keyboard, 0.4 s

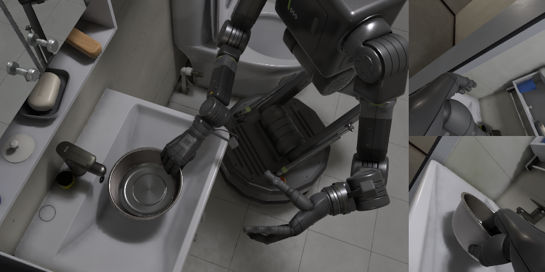R -63 1109 421, -32 89 -31, -62 -45 -65, 0, tips 16 40 124, 20 54 125, 3 50 124, -13 48 121, -28 55 109. L 129 759 223, -93 1 38, 37 -23 90, 96, tips 15 12 123, 21 -106 124, 4 -106 125, -13 -107 122, -28 -104 102. Camera 1838, 2 90 44, 100 -2 0

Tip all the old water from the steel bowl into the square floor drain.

R> d25 r31 w72 e2 j3 middle -1 1 1 little 1 -1 0
